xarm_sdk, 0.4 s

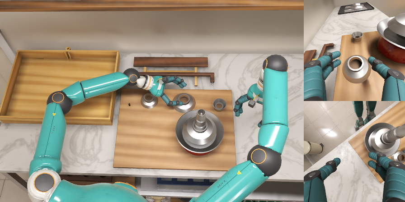R 504 -374 1120, -32 12 -94, 36 93 0, 67, tips 0 -43 145, 12 42 146, -12 41 146. L 639 -88 950, 19 -83 -53, -98 -13 -15, 66, tips 0 42 146, 12 -41 146, -12 -41 147. Base. Camera -143 -283 2282, 46 20 -86, 28 -96 -7
right.set_servo_cartesian([503.9, -374.3, 1119.9, -179.8, -20.3, 158.5])
right.set_gripper_position(453)
right.move_thumb(0.0, -42.7, 145.1)
right.move_index(11.5, 41.8, 146.0)
right.move_middle(-11.5, 41.4, 146.4)
left.set_servo_cartesian([638.6, -88.1, 949.8, -164.4, -56.9, -95.5])
left.set_gripper_position(446)
left.move_thumb(0.0, 42.4, 145.8)
left.move_index(11.5, -40.9, 146.3)
left.move_middle(-11.5, -41.0, 146.8)
base.move(0.0, 0.0, 0.0)

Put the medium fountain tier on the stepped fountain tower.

right.set_servo_cartesian([504.0, -374.3, 1119.9, -179.8, -20.3, 158.5])
right.set_gripper_position(456)
right.move_thumb(0.0, -43.0, 145.1)
right.move_index(11.5, 42.2, 146.0)
right.move_middle(-11.5, 41.8, 146.4)
left.set_servo_cartesian([641.0, -99.5, 917.3, -164.4, -56.9, -95.6])
left.set_gripper_position(356)
left.move_thumb(0.0, 33.1, 144.8)
left.move_index(11.5, -32.9, 146.3)
left.move_middle(-11.5, -33.0, 146.8)
